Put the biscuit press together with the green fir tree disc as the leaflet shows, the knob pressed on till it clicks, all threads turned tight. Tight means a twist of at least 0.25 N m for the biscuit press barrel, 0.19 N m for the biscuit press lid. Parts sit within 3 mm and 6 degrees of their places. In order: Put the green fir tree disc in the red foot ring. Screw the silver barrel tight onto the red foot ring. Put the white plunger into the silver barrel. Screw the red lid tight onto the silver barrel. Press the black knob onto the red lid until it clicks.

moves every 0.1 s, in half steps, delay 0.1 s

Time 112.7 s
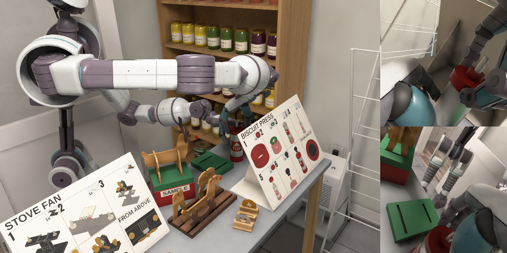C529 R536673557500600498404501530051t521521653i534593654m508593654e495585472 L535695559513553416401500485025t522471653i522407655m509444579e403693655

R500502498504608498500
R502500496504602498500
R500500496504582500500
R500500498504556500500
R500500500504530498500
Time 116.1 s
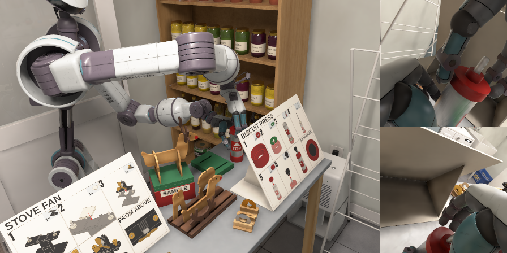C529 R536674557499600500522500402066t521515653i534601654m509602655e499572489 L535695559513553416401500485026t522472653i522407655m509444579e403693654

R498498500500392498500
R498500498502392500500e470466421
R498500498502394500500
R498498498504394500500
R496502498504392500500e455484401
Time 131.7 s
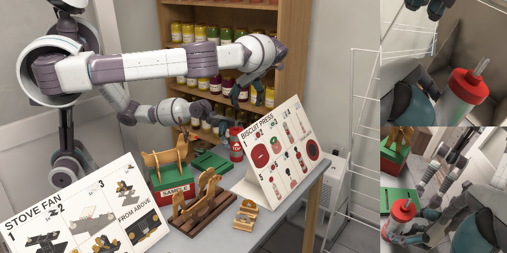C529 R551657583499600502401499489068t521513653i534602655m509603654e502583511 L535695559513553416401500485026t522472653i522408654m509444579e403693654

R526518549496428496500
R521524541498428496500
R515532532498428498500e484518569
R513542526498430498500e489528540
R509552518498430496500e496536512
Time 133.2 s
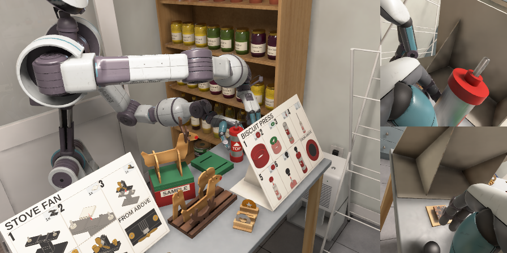C529 R559693597500600500515500401068t521513653i534602655m509603654e499596535 L535695559513553416401500485026t521472653i522408654m509444579e403693654

hold
R498502500
hold
R500510502t500504500i500497500m500497500
R500526502t500507500i500493500m500493500
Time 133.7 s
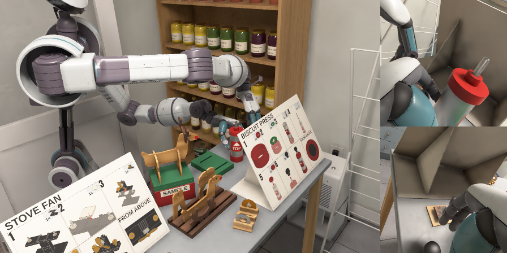C529 R559694596500600500515500401068t521513653i534602655m509602654e499596535 L535695559513553416401500485026t521472653i522408654m509444579e403693654

R498536502t500510500i500490500m500490500
R500536502t500505500i500494500m500493500
R500532502t501507499m500497499
R500532502t500499500i500498500m500499500
R500522502t500501500i500496500m500496500
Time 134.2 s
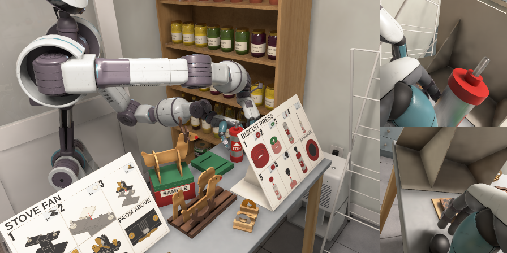C529 R558704597500600500515500401048t522524653i534593655m509593654e497603538 L535695559513553416401500485026t521472653i522408654m509444579e403693654

R500510500t500503501i500496500
Rt501508499i499496499m500497499
Rt501520496i499491498m500493498
Rt500501500i500499500m500500501
Rt499499501i501499501m500498501
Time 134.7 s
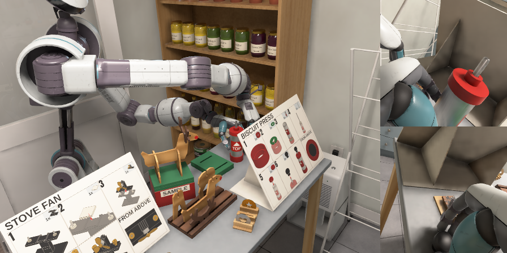C529 R559705597500600500515500401030t522535651i533586654m509586653e497604538 L535695559513553416401500485026t521472653i522408654m509444579e403693654

Rt499492502i500503501m500498501
Rt500496501i500502500m500495500
Rm500495500
Rm500496500
Rm500495500
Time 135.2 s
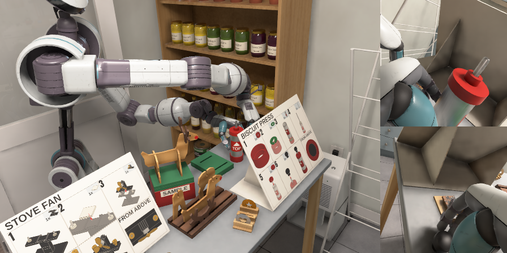C529 R559705597500600500515500401037t521527653i534589654m509582654e497604538 L535695559513553416401500485026t521472653i522408654m509444579e403693654

Rm500495500
Rm500495500
Rm500495500
Rm500495500
Rt501511498i500496499m500497498
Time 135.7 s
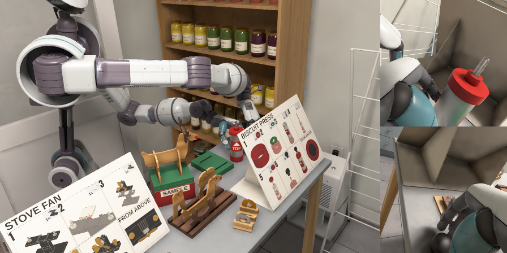C529 R559705597500600500515500401035t522527654i534589654m509576655e497604538 L535695559513553416401500485026t521472653i522408654m509444579e403693654

Rt501521495i499492498m500494496
hold
Rt500517496i499494499m499490496
R500486500t500516496i500494499m499486495
R500464500t500520495i499493499m499484494
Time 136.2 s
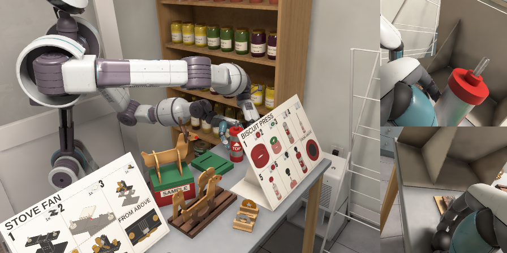C529 R558704597500600500515500401027t523533652i533583653m509578654e497603538 L535695559513553416401500485026t521472653i522408654m509444579e403693654

R500432500500506500500t500523493i499492498m499484493
R500406500500514500500t500525493i499492498m499483493
R498390498500520502500t501527492i499491498m499482493
R494384490500522502500t501530490i499489497m499481491
R483390471498524502500t501534488i499487496m499479490
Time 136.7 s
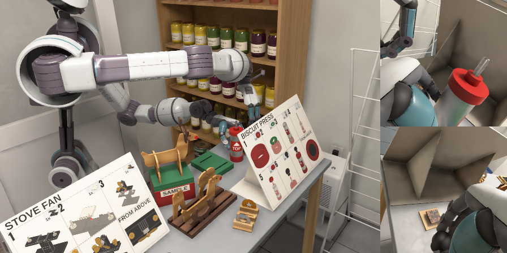C529 R558679596501600501502501400025t523533653i533582653m509577655e499589533 L535695559513553416401500485026t521472653i522408654m509444579e403693654

R470402447498526502500t501536487i499486496e508428440
R460420425500526502500e506420422
R451434411500526502500m498478490e503432402
R445444404500524504500e497432402
R443452402500524504500e485408414
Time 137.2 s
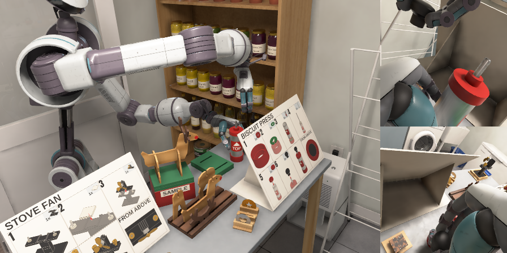C529 R548659579502600501481501402025t522533653i534581653m509577655e501573516 L535695559513553416401500485026t521472653i522408654m509444579e403693654

R449450408498524504500e480412421
R451462417498520504500e482448423
R462492439498514504500e490484438
R481514465500510504500e497504470
R494530486
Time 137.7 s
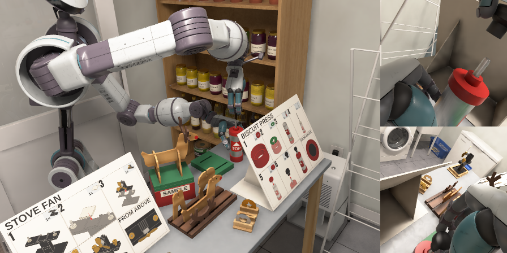C529 R536653557501600501464501407025t522533653i534581653m509577655e497558493 L535695559513553416401500485026t521472653i522408654m509444579e403693654

R500514498t501533489i498489497m499480490
R500502500t501529490i499491497m499481491
Rt500525493i499493498m499483492
hold
hold
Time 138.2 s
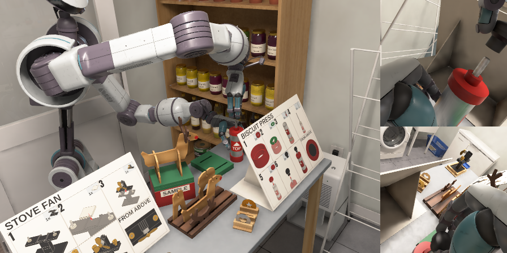C529 R536654557500600500463500407025t522533653i534581653m510577655e497559493 L535695559513553416401500485026t521472653i522408654m509444579e403693654

hold
R494504504498500500500
R490510508496500502500
R488512508
R488510508498500502500
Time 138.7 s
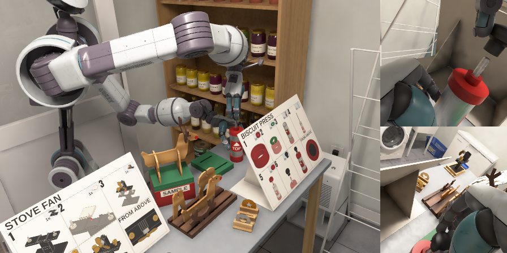C529 R534656558499600499463498407026t522532653i534581653m510577655e498560495 L535695559513553416401500485026t521472653i522408654m509444579e403693654

hold
hold
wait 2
R500502500
R500504500
R500504500
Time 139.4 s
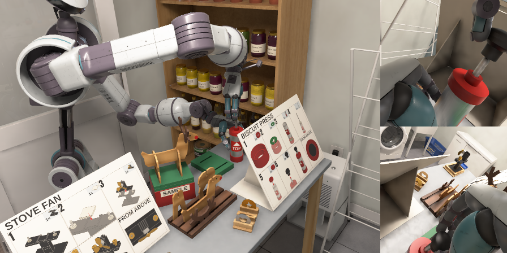C529 R533657559498600498463498407026t522532653i534581653m510577655e498560495 L535695559513553416401500485026t521472653i522408654m509444579e403693654

R498502500
R498502500
R500502498
hold
hold
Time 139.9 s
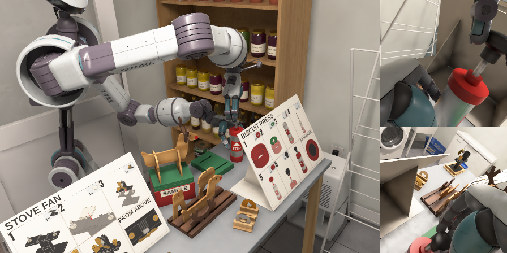C529 R533658559498600498463498407026t522532653i534581653m510577655e498561495 L535695559513553416401500485026t521472653i522408654m509444579e403693654

R502500500
R502500502
R500502502
hold
R498502500
